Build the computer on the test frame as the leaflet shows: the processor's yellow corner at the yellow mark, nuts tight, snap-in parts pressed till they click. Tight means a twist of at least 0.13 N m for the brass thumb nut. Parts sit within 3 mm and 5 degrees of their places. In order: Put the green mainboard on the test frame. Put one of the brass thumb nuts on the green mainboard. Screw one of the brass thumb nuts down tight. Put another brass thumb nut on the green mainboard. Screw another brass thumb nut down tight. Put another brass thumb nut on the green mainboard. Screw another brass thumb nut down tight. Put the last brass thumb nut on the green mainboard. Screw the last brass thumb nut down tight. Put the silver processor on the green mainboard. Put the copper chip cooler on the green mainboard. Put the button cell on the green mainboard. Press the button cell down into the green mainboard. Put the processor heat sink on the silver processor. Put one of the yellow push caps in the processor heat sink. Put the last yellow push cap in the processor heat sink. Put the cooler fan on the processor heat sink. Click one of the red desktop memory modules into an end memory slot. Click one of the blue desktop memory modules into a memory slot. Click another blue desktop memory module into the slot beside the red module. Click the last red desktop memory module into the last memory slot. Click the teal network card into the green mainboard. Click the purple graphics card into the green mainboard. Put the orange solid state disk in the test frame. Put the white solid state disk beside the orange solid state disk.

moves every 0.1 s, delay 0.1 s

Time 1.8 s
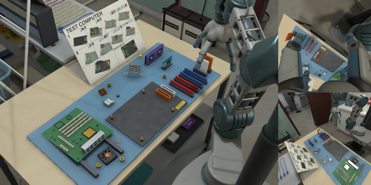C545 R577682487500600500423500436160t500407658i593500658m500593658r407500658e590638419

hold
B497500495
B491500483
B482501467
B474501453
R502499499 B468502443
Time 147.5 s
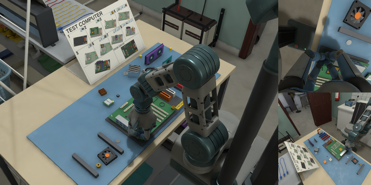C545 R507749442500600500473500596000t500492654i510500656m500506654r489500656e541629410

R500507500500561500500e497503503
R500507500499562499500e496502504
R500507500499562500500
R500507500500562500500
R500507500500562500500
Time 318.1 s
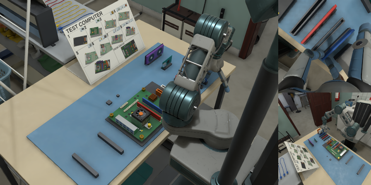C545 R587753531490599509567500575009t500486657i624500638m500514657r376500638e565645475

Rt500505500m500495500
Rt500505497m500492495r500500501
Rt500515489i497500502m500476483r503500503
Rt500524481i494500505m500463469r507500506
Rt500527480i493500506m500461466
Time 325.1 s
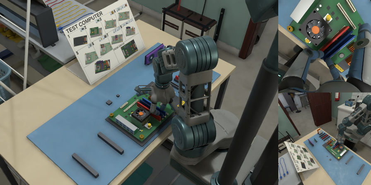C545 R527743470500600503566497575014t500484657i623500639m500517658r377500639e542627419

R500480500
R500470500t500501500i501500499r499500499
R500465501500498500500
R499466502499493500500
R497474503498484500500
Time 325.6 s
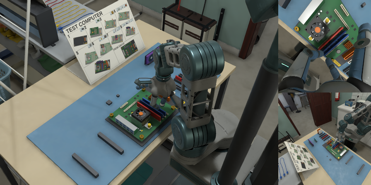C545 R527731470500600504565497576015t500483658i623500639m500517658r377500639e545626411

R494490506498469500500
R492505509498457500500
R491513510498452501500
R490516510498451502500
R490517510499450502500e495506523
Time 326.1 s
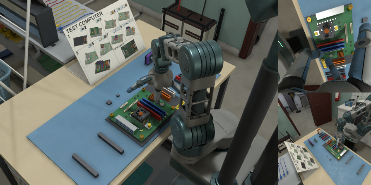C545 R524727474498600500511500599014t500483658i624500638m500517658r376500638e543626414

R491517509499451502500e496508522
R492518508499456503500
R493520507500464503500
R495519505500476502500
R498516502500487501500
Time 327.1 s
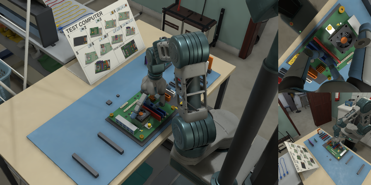C545 R518743479495600495425500567014t500483658i624500638m500516657r376500638e539631431

hold
Rt500499500
hold
R499506499t500497501m500503501
R499498498t500497501
R501488501500498500500t500496501m500504502
R506478510500492500500t500498501m500502501
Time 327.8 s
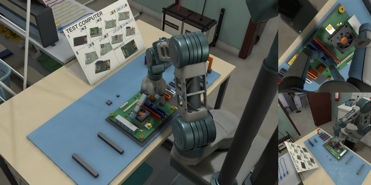C545 R518743479496600495425500567017t500482657i624500638m500518657r376500638e539631430

R513476521500484500500t500501500m500500501
R521485535500473499500m500499500
R527495545500464499500
R530503551499460498500e498516541
R531506553499459498500
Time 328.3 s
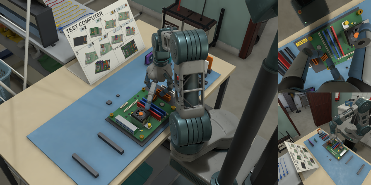C545 R527735492498600494406501534019t500481658i624500638m500519658r376500638e539632436

R531507553498458499500
R531507553498458499500
R531508552498459499500
R529509548498462499500
R524513541498467499500
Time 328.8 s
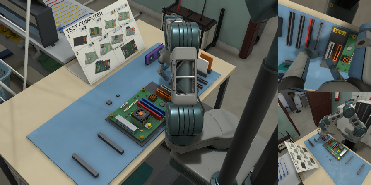C545 R544738520506599491409501458019t500481658i624500638m500519658r376500638e539642461

R518515532498475499500e501520531
R511516520499484499500
R505515510500492500500
R502509504501497500500
hold
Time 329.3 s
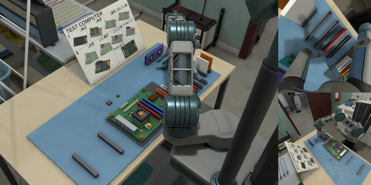C545 R552746535510599490433499426019t500481658i624500638m500519658r376500638e540651477

hold
hold
R500507500
R500513500500500499500
R499515500
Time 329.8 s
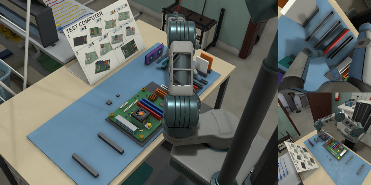C545 R552747535510599491433500425019t500481658i624500638m500519658r376500638e540651477

R499513500
R500508500
R500503500
hold
Rt500505500m500494500
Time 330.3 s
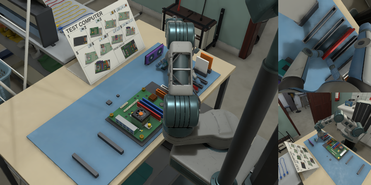C545 R552753535511599490433500425019t500481658i624500638m500519658r376500638e540653479

hold
Rt500505500m500494500
Rt500505500m500494500
Rt500505500m500494500
Rt500506500m500494500
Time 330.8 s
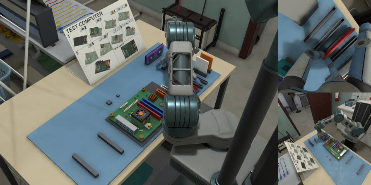C545 R552753535511599491433500425004t500488658i624500638m500512658r376500638e540653479

Rt500506496m500490494r500500501
Rt500516489i495500505m500473481r504500504
Rt500525480i493500506m500461466r507500506
Rt500528479m500459463
Rt500527480i493500505m500460464r507500505
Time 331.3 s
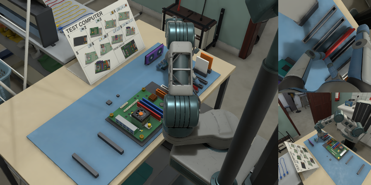C545 R552753535511599490433500425000t500491656i619500643m500509657r381500642e540653479

Rt500526481i493500505m500460465r507500505
Ri493500505r507500505
Ri493500505r507500505
Ri493500505r507500505
R500498500i493500504r507500504
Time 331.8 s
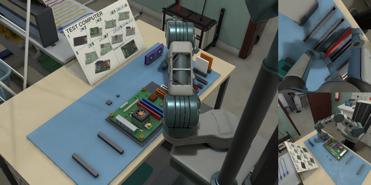C545 R552753535511599490433500425000t500491656i609500650m500509657r391500650e540653479

R500492500r506500503
R500483500
R500474500i496500502r505500502
R498469498i495500502m500460464r505500502
R490469489501500501500
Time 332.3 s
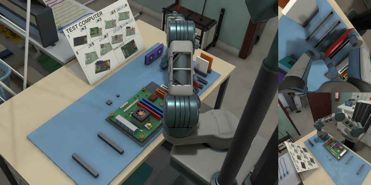C545 R552744535511599491433500426000t500491656i602500654m500509657r400500654e540650477

R480473479501500502500
R470480468502500502500e494486462
R464488461502500502500
R461493457502500503500
R460496457502500504500
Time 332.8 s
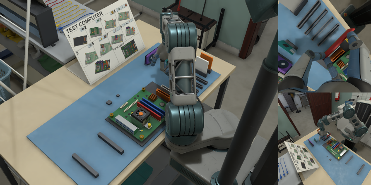C545 R538734520507600495433501425000t500491656i598500655m500509657r402500655e537642460

R460499458502500504500
R461501458502500503500
R464505462501500503500
R470509468501500503500
R481514479
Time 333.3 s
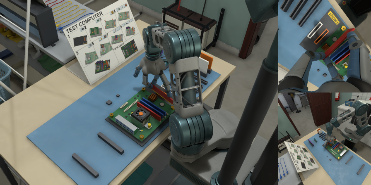C545 R517735499502600499433500426000t500491656i598500655m500509657r402500655e535635440

R491515490
R497510497
hold
R500500500
hold
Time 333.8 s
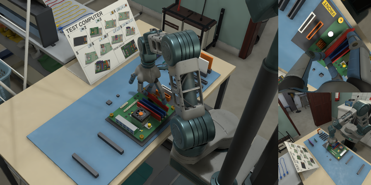C545 R514739494501600499433500426000t500491656i598500655m500509657r402500655e534635438

hold
hold
R501502500497499502500
R501504501494499504500
R501506502495499503500
R500506501e501505505
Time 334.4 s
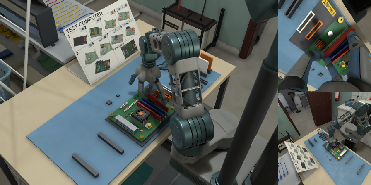C545 R514740494498600495434495425000t500491656i598500655m500509657r402500655e535636440

R500506499e501506502
R501505498499500500500
R502504499
R501503499
R501501499500500499500
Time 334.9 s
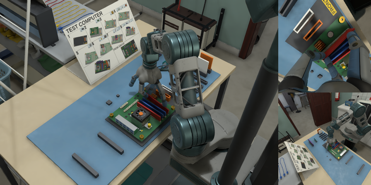C545 R514743494497600493434492425000t500491656i598500655m500509657r402500655e535638442

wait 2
Rt500520487i499500500m500467474
Rt500507496i499500500m500488493
Rt500499500i501500500m500501500
Rt500497500i501500500m500503500
Rt500495500m500504500
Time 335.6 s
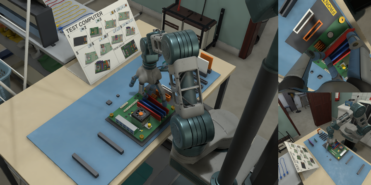C545 R514744494498600493434493425002t500489657i597500655m500510658r402500655e535638443

Rt500494500i512500493m500507499r488500494
Ri515500491r482500489
Rt500498501i515500491m500504500r485500491
Ri511500492r487500491
Ri509500493r491500493
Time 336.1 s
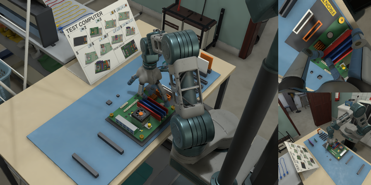C545 R514744494498600492434493425015t500483657i611500648m500517657r388500647e535638442

Ri508500494r492500493
Ri504500497
Ri504500497r497500497
hold
R500499500i502500498r499500500
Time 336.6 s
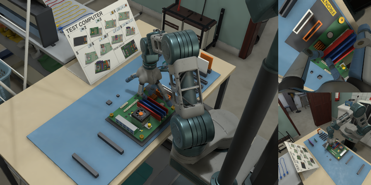C545 R514744494498600493434493425016t500483658i622500640m500517657r377500639e535638443

R500493500500501500500
R501487499499504500500
R503485497499515500500
R506487495499527499500
R509491494498536499500
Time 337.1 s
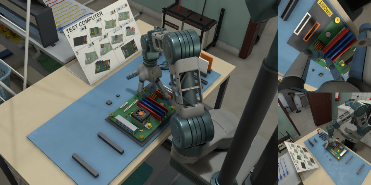C545 R515739493497600492427493432016t500483658i624500638m500517657r376500638e536636440

R510496492497542498500
R510499492497544498500
R510499492497545498500
R510500492496545498500
R510501492495544498500
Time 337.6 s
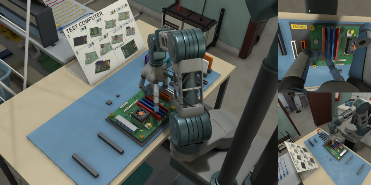C545 R520737489494599492400494501016t500483658i624500638m500517657r376500638e538632437

R509504493496540498500
R508507493497534498500e505502499
R505510495497523499500e504503501
R503511497498512500500
R501512500499505500500
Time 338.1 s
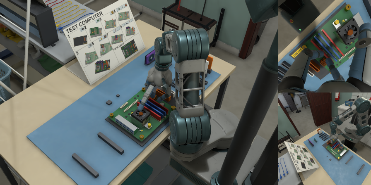C545 R524739486491599490422499563016t500483658i624500638m500517657r376500638e540631436

R500511500
R500510499
R500510499
R499510499
hold
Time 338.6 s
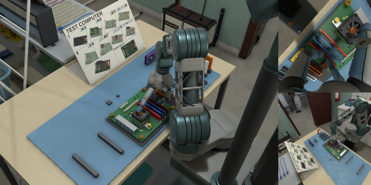C545 R524743486490599490425499567015t500483657i624500638m500517657r376500638e540632438

Rt500503499i498500502m500495498r501500501
Rt500506497i496500504m500490495r504500504
R499508499t500508496i495500505m500488494r506500505
R498498500t500504498i497500502m500494497r503500503
R498486503t500497502i502500498m500504502r498500498
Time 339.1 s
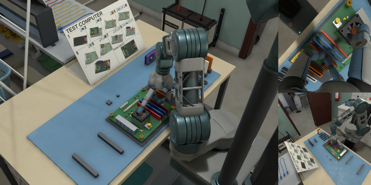C545 R524744485491599490425500567000t500489653i620500642m500508652r381500642e540633438

R503476516501500500500t500492504i504500496m500510505r495500496
R507474532502500499500i504500496m500510505r496500496
R510482548502500498500
R513491559502500498500
R515498564502500498500
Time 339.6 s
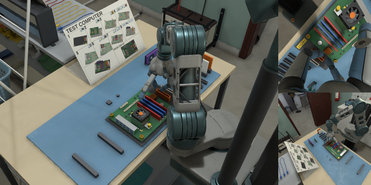C545 R527734501493599492425500567017t500482657i624500638m500518657r376500639e539632442

R515501565502500498500
R514501565503500498500
R514501565503500498500e501522547
R515502564503500498500
R514504563504500498500
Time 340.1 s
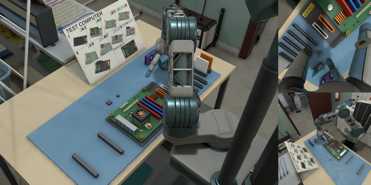C545 R535734535497600495425501567018t500482657i624500638m500518657r376500638e539642469

R513508561504500498500
R512511553503500498500
R508514537
R504516521502500499500
R501510509
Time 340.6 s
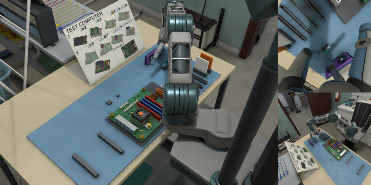C545 R542739562500600498425501567018t500482657i624500638m500518657r376500638e541653492

hold
R500500500
hold
hold
hold
R500508500
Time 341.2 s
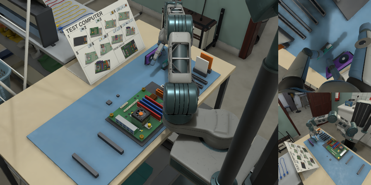C545 R542741563500600500425500567018t500482657i624500638m500518657r376500638e541655494

R500516501501500500500
R500519501
R500515501
R501509500
hold
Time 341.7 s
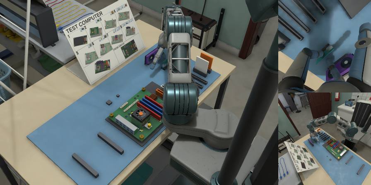C545 R542748563500600500425500566018t500482657i624500638m500518657r376500638e541657495

R500500500
Rt500505500m500495500
hold
Rt500505500m500495500
Rt500505500m500495500
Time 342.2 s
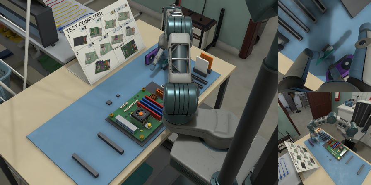C545 R542749563500600500425500567011t500485657i624500638m500515658r376500638e541658496

Rt500505500m500495500
Rt500505500m500495500
Rt500505500m500495500
Rt500506497i499500501m500491495
Rt500516489i496500504m500475482r503500503
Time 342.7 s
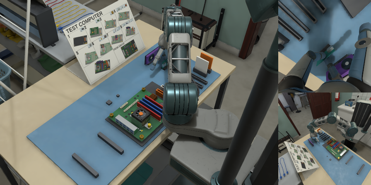C545 R542749563500600501425500567000t500492658i624500638m500510658r376500638e541658496

Rt500525480i494500505m500462467r506500506
Rt500526479i493500506m500461465r507500506
Rt500526480i493500505r508500506
Rt500526481i493500505r507500506
R500498500i493500505m500462466r507500505
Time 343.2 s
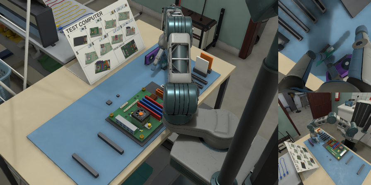C545 R542749563500600501425500567000t500494656i617500644m500507656r383500645e541658496

R500489500i493500505r507500505e500498498
R498480497i493500505e499493493
R489474483i493500504r505500503e494485481
R478474469i493500504e488481467
R468481456
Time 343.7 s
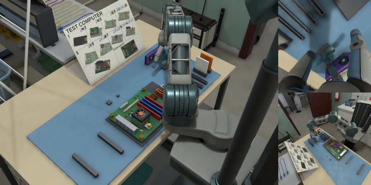C545 R540742561500600501425500567000t500494656i606500651m500507656r393500651e540654491

R464489450i494500503r503500501
R462494447
R462494446i496500502r504500502
R462496446r506500503
R462496447e490488457
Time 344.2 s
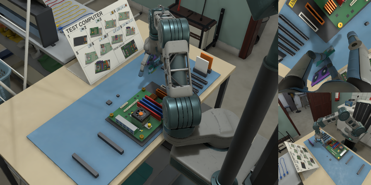C545 R521735535500600501425499567000t500494656i599500655m500507656r397500653e532643468

R462496447e491491460
R462496447e493491460
R462497447e493491464
R463499448e494494467
R465504451
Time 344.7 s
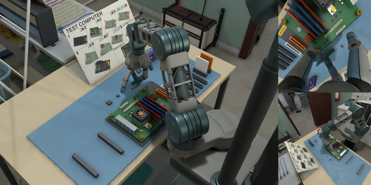C545 R501733506500600501426499567000t500494656i597500656m500507656r402500656e527638446

R470509457
R480514473
R490515487
R496510496
R499503499
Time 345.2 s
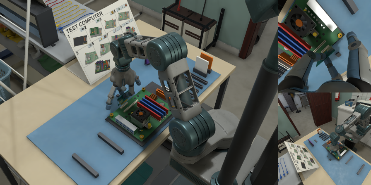C545 R488739488500600501425500567000t500494656i597500656m500507656r402500656e524637436

hold
hold
R501504500501500500500
R502507500502501500500
R501507500
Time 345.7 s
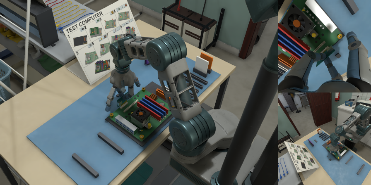C545 R487740487500600501425499567000t500494656i597500656m500507656r402500656e523638437

R500506500
R500504500
hold
hold
R500503500
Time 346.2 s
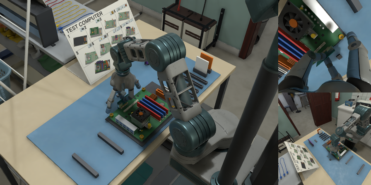C545 R488743487500600502426498567000t500494656i597500656m500507656r402500656e523638437

R500507500
R500508500
R500510500t500525482m500461465
R500510500
Rt500526481m500462466
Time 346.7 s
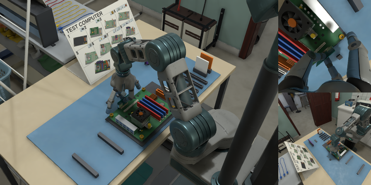C545 R488744488500600503426498567000t500494656i597500656m500507656r402500656e523639437

R500506499
R500503499
R500500500
R500497500
hold
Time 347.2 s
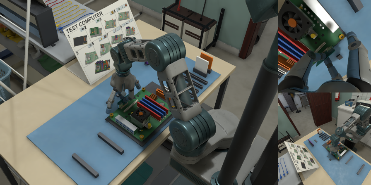C545 R488743488500600502426498567000t500494656i597500656m500507656r402500656e523638437

hold
Rt500520486m500469476
Rt500507496m500489493
Rt500499500m500501500
Rt500497500m500503500
Rt500495499m500504499
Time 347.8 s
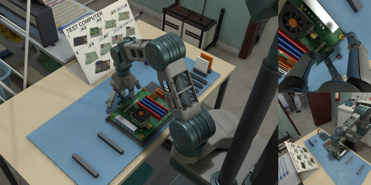C545 R488743488500600502426498567000t500491657i597500656m500509657r402500656e523638437

Rt500494500i513500493m500506500r487500493
Rt500495501i520500488r485500491
Ri520500487r485500491
R500499500i514500489r486500490
R500492500t500499501r488500491
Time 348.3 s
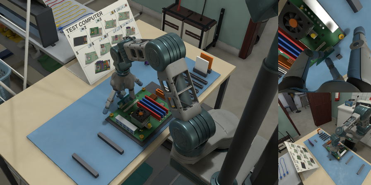C545 R488743488500600502426498567011t500485657i617500645m500515657r387500647e523638437

R501483502t500493500i505500495m500507500r492500493
R506477513t500492500
R512476527t500494500i502500498m500506500r498500498
R518483542499500500500
R521491551r499500499e500508532
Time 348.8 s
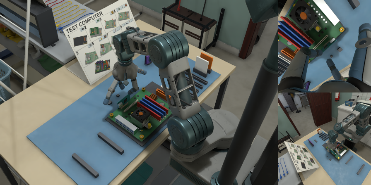C545 R491733495500600503426498567026t500477657i623500638m500522657r377500639e525636438

R523496555i501500500e500512537
R524498556e501511539
R524500556500500500500e501513542
R523501556
R524500556500500500500
